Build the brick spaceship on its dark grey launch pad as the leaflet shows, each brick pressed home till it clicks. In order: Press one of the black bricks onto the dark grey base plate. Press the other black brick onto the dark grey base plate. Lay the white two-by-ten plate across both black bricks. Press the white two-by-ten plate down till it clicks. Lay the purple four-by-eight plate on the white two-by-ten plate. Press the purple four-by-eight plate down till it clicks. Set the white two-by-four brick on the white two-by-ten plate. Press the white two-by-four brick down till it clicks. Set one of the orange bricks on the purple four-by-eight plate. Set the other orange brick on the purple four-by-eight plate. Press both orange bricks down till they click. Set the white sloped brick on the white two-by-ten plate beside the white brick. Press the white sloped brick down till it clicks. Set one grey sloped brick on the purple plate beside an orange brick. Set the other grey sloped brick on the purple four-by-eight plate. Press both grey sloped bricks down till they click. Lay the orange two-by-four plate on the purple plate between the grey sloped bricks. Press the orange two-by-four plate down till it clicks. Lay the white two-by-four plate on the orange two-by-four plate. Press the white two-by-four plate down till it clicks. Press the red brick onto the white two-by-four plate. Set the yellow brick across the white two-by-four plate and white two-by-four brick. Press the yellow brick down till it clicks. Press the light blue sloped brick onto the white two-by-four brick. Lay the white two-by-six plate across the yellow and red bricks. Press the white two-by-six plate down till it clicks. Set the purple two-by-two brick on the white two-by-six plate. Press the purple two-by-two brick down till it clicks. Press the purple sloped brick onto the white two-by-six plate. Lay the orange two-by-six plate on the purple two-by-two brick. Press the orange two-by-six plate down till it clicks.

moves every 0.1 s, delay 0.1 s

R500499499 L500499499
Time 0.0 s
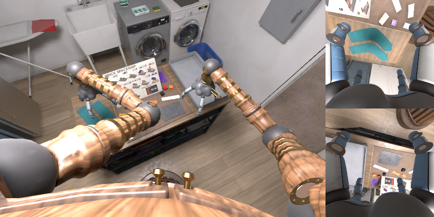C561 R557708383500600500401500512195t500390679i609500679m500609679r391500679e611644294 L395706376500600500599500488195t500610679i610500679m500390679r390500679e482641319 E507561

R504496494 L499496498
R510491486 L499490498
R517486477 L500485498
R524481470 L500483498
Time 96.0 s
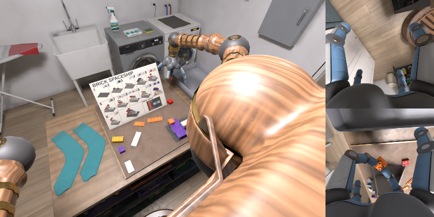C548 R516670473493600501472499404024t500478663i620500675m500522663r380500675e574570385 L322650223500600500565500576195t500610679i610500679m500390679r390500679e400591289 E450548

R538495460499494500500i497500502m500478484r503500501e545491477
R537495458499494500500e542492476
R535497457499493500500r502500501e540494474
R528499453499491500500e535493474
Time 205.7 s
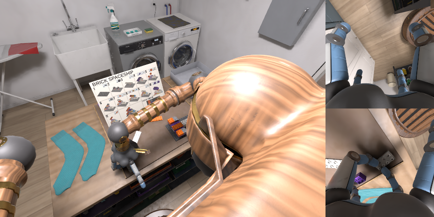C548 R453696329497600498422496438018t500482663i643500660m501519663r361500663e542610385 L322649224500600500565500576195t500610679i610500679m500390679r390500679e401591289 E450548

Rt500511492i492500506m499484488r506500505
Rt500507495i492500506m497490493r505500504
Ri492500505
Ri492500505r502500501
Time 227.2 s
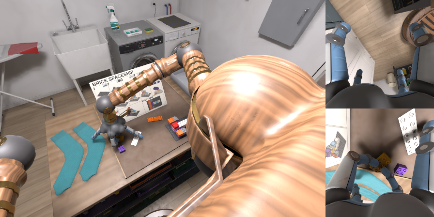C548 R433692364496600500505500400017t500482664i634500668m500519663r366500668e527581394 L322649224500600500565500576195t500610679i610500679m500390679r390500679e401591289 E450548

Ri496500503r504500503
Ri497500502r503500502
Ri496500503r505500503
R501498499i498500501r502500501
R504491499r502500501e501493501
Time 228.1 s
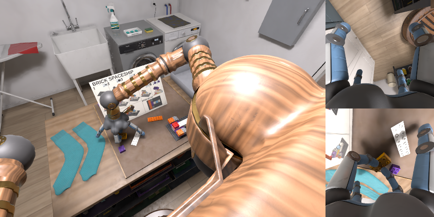C548 R443684366496600500510500400017t500482664i626500673m500519663r376500674e538573395 L322648224500600500565500576195t500610679i610500679m500390679r390500679e401590289 E450548

R548482511500493500500i499500500r503500501
R549483512500493499500i501500499r504500502e545475492 Le501501500
R548484511500493499500i500499500r504500502e544473490
R548486511500492499500i497500502r504500502e544475487
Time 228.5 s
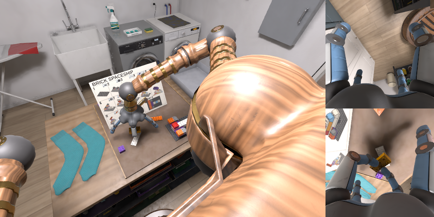C548 R464678372496600500521501402017t500482664i626500673m500519663r380500675e559562391 L322649224500600500565500576195t500610679i610500679m500390679r390500679e401591289 E450548

R549487511500493499500
R550487511500493499500i499500500r503500501
R550487510500493500500
R551489509500494500500i500500499r502500500
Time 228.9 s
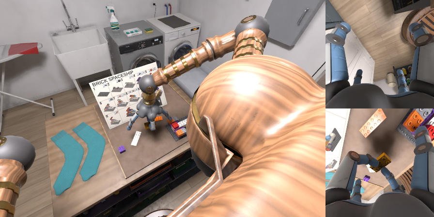C548 R486672377496600499532501405017t500482664i623500674m500519663r384500677e580552382 L322649224500600500565500576195t500610679i610500679m500390679r390500679e401591289 E450548

R551491509500494499500i497500501r501500500
R551492509500494499500i495500502e535479472
R551494509499494499500i494500503e532480471
R551497508499494500500e530485470
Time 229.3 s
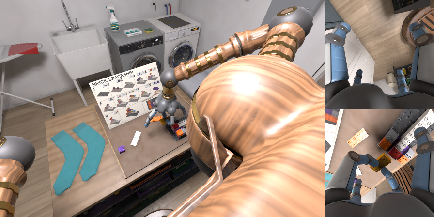C548 R508669382496600499541500409017t500482664i619500676m500519663r385500677e598542368 L321649224500600500565500576195t500610679i610500679m500390679r390500679e400591289 E450548

R549501508500494500500
R541506506501495499500
R530512503500497499500
R516516501
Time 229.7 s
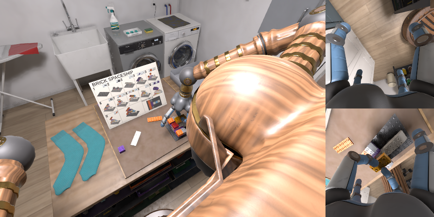C548 R526672385496600498548500412017t500482664i616500677m500519663r385500677e608541357 L321649224500600500565500576195t500610679i610500679m500390679r390500679e400591289 E450548

R505518500
R500511500501499500500
hold
hold
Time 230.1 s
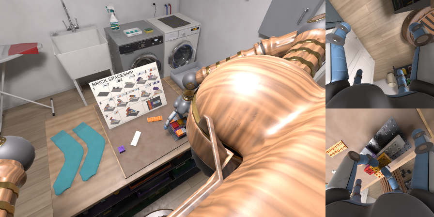C548 R528677385496600498549500413017t500482664i616500677m500519663r385500677e609545357 L321649224500600500565500576195t500610679i610500679m500390679r390500679e400591289 E450548

hold
R499500497501500500500
R497501497502500501500
R498502498
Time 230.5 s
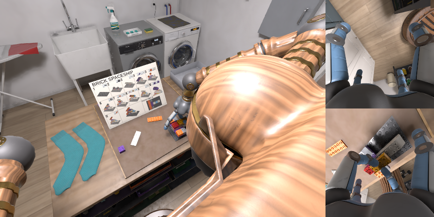C548 R527678385496600500549502413017t500482664i616500677m500519663r385500677e609545357 L321649224500600500565500576195t500610679i610500679m500390679r390500679e400591289 E450548

R500501499
R500501499
R500502499
R500502499
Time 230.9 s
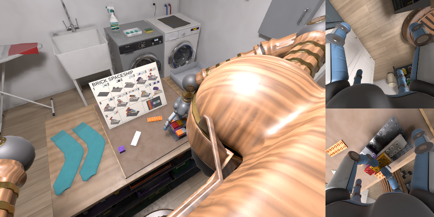C548 R527679385496600500549502413017t500482664i616500677m500519663r385500677e610546358 L321649224500600500565500576195t500610679i610500679m500390679r390500679e400591289 E450548

hold
R500500499
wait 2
R500499499t500513490i499500500m500481486
Rt500509493m500486490
R500498498t500503498i501500500m500495497
Rt500499500i501500500m500501500
Rt500498500
Rt500497500m500503500
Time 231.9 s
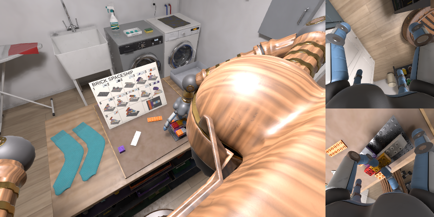C548 R527679385496600500549502413018t500482664i616500677m500519663r385500677e610546358 L321649224500600500565500576195t500610679i610500679m500390679r390500679e400591289 E450548

R500499499t500495500i507500497m500504500r493500497
Rt500494500i517500491m500505500r484500491
Rt500496499i517500490r483500491
Ri513500492r484500490
